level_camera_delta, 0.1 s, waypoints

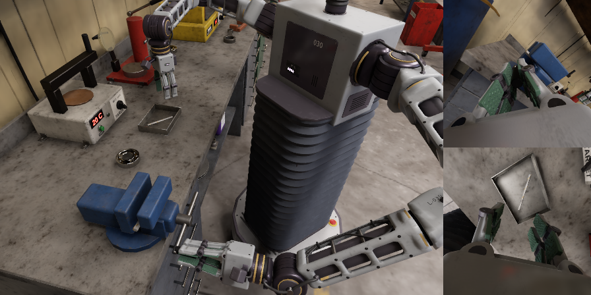R -205 545 959, 1 100 0, -55 0 84, 60. L -71 619 340, -97 1 24, 11 -87 48, 14. Camera 685, 0 66 76, 100 -1 0

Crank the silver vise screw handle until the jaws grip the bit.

R500499501500500500500 L503448519501499500486
